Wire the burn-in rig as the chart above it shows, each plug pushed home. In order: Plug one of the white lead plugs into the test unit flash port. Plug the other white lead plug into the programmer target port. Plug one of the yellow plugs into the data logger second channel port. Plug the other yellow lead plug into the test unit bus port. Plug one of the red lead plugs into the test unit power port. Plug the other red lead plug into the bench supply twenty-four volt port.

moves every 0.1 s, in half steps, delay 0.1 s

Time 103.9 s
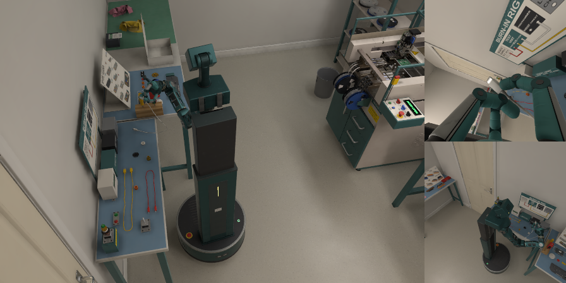C548 R388837633434502425505600499027t500530606i515509637m485509636e460881623

R496572450519556492500
R495572448518552491500
R495566453517544489500
R496558462514534488500
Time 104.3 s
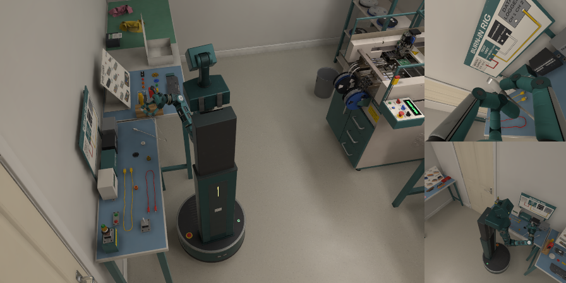C548 R386852624411515457513599509027t500530606i515509637m485509636e475890599

R497536478509520492500
hold
hold
hold
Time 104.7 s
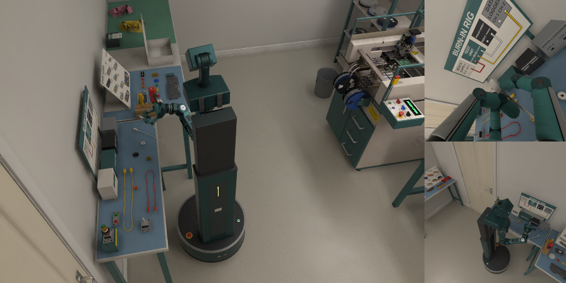C548 R386858621407522470519597513027t500530606i515509637m485509636e479890593

hold
hold
hold
hold
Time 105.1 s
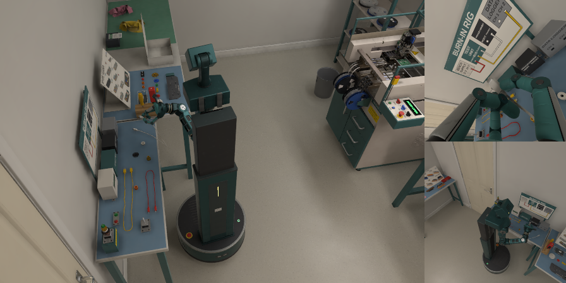C548 R386858621407522469519597513027t500530606i515509637m485509636e479890593

R482516488495498496500
R462534475492496491500
R446548462491494487500
R438554457492494484500
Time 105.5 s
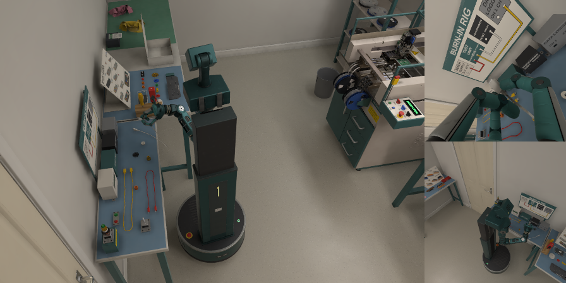C548 R381863617409524467522597509027t500530606i515509637m485509636e478890593

R437558456491494482500
R437558456493496483500
R437556456496498483500
R435556457498498482500
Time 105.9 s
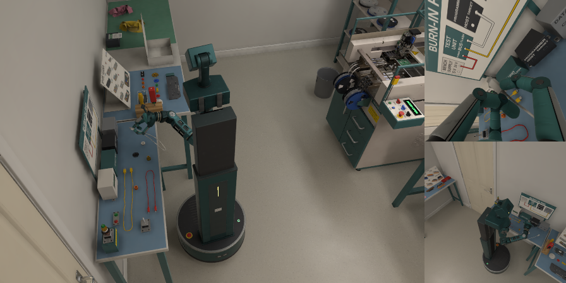C548 R367875608414533462534594505027t500530606i515509637m485509636e475890594

R435560457501498480500
R438562457504498481500
R445566460508502476500
R453572466513504470500
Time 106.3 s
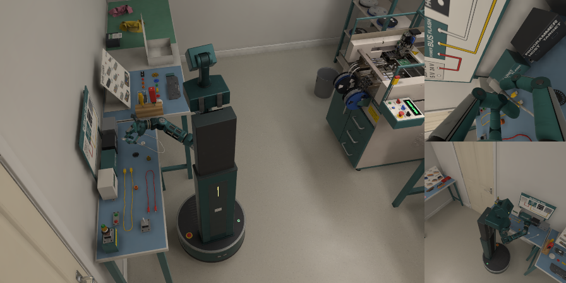C548 R354888598420545461546588507027t500530606i515509637m485509636e468889596

R471572478518506466500
R491570489522510464500
R503568498523514463500
R507564503522516464500
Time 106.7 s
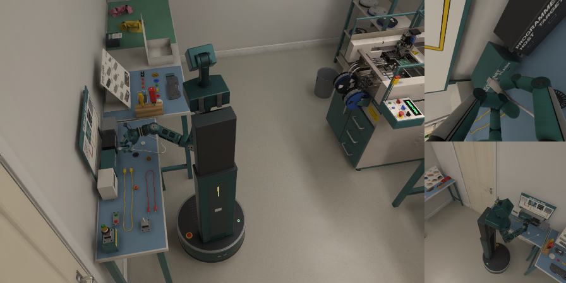C548 R350904594432568473567573515027t500530606i515509637m485509636e463888595

R505554504519516471500
R499546503516514477500
R491534501512508485500
R480524499506504491500
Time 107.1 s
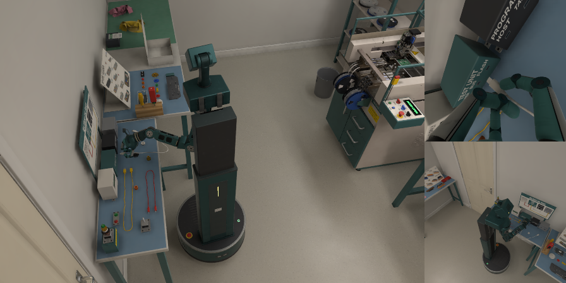C548 R350915595445583489581556515027t500530606i515509637m485509636e460888594

R474516498
R476510497
R486506497
hold
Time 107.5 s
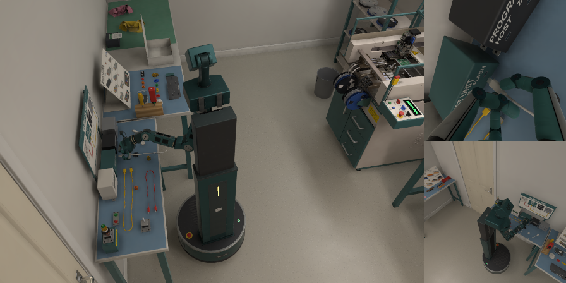C548 R346919595447584491583554515027t500530606i515509637m485509636e456887594

hold
hold
R500500500
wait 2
R494502499500502500500
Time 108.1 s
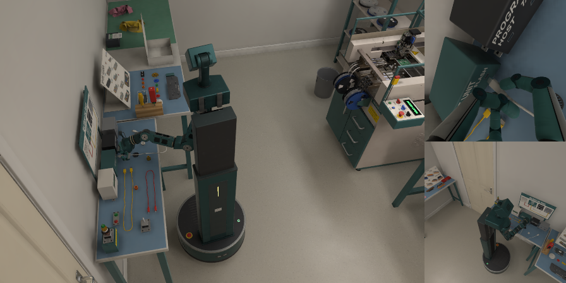C548 R345919595447584491583554515027t500530606i515509637m485509636e456887594

R490502499
R488500501
R488498501
R490500499
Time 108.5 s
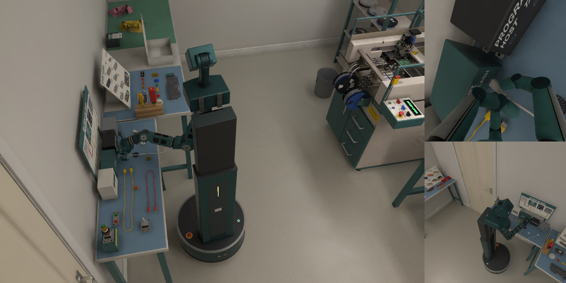C548 R343919595447584491583554515027t500530606i515509637m485509636e454886594

R490498499
hold
R492498498
hold
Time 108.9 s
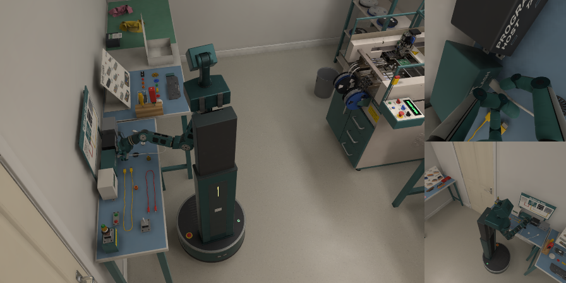C548 R343919595447584491583554515027t500530606i515509637m485509636e453886594

hold
hold
R490498499
R487496499
hold
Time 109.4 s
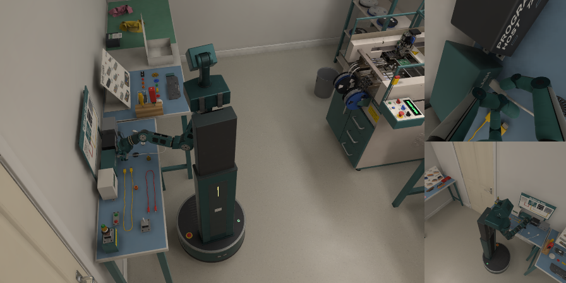C548 R343919595447584491583554515027t500530606i515509637m485509636e453886594

hold
hold
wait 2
R486496497
R484496498
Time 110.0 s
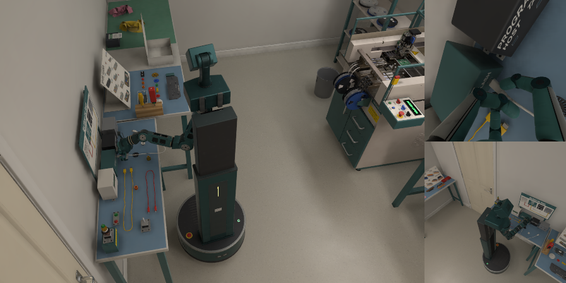C548 R343919595447585491583553515027t500530606i515509636m485509636e453885594

hold
hold
hold
hold
hold
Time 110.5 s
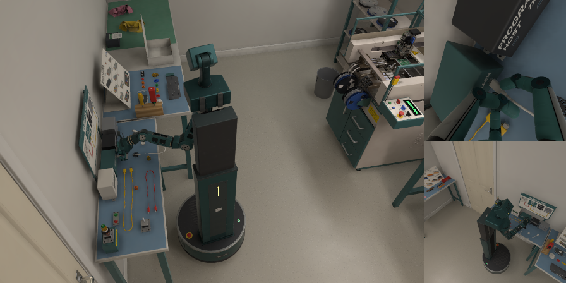C548 R343919595447585491583553515027t500530606i515509637m485509636e452885594

R490498499
R497500499
hold
hold
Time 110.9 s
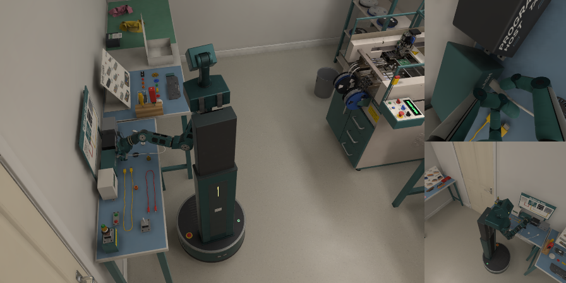C548 R342919594447584491583554515027t500530606i515509637m485509636e453886594

R500500500
hold
Ri482490484m517490485
Ri515509508m484509509
Ri512507508m489506508
Ri511506508m490506508
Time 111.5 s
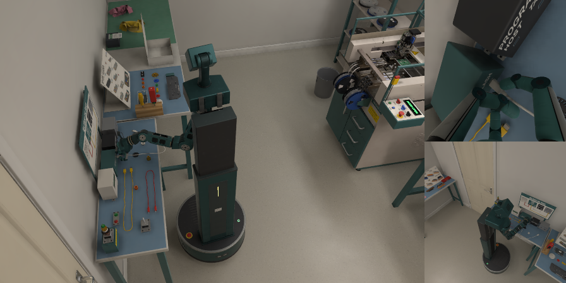C548 R342919594447584491583554515030t500530606i517510639m482510639e453886594

Ri500500505m501499505
Rt500500499i492496504m508496504
R500500500i491495503m509495503
Rt500499500i494497504m505497504
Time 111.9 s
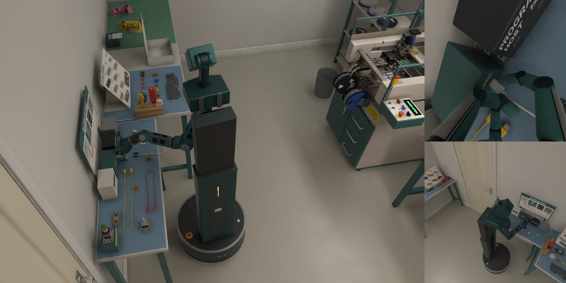C548 R342919594447584491583554515036t500530606i522512647m479512647e453886594

Rt500500501i499499504m501499504
Ri501500504m499501504
hold
hold
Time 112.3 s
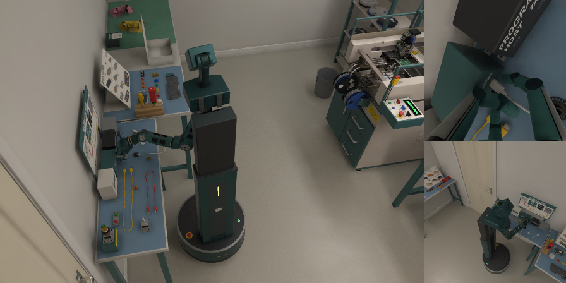C548 R342919594447584491583554515033t500530606i519511652m481511652e453886594

R511498502
R521494503
R525494505
R522494504
R516498502
